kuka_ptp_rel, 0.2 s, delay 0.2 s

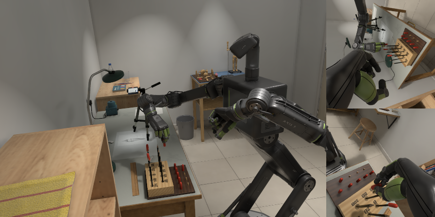R joints 67 38 -55 90 106 -92 -58, 449 -129 225, -4 1 -100, -31 95 2, 2, tips 15 39 124, 24 55 125, 6 58 125, -10 43 56, -22 42 51. L joints 39 85 -7 122 127 -70 -81, 374 262 401, 65 -18 -74, 28 96 2, 10, tips 18 -29 106, 18 -64 108, 7 -44 74, -10 -40 66, -21 -39 60. Torso joints 414. Base. Camera 788 1033 837, -27 -90 -34, -94 32 -8

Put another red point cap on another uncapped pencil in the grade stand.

R: PTP_REL {A1 3.24, A2 -3.07, A3 -2.33, A4 -9.32, A5 -0.46, A6 -0.34, A7 -5.20}
R: GRIP(0.0)
L: PTP_REL {A1 0.53, A2 -0.29, A3 -0.09, A4 -0.03, A5 -0.14, A6 -0.37, A7 0.36}
L: GRIP(9.8)
SET_torso({t1 -1.0})
